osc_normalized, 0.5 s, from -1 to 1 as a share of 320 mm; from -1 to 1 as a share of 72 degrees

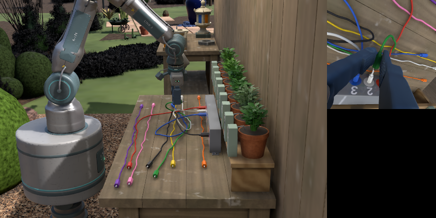R 482 80 93, 0 23 -97, -5 97 23, 12. Base. Camera 425 -1588 610, 0 95 -31, 100 -1 -3

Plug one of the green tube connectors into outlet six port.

[0.053, -0.337, -0.065, 0.002, 0.005, -0.083, 1.00, 0.000, 0.000, 0.000]
